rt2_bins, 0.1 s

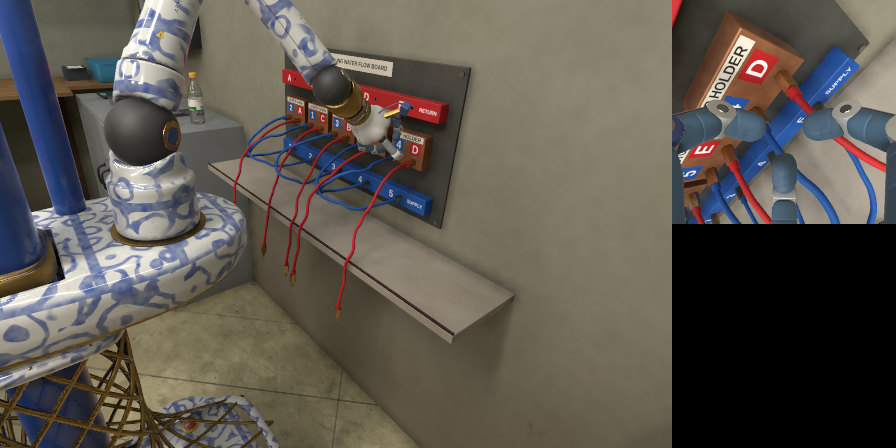R 597 -47 1044, 79 3 -61, -60 -11 -79, 29, tips 0 -22 133, 20 11 133, -19 11 133. Base. Camera -90 -697 1314, 56 69 -46, 79 -61 4

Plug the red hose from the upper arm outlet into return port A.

0 128 128 128 128 128 128 204 128 128 128 128 128 128 128 128 128 127 133 128
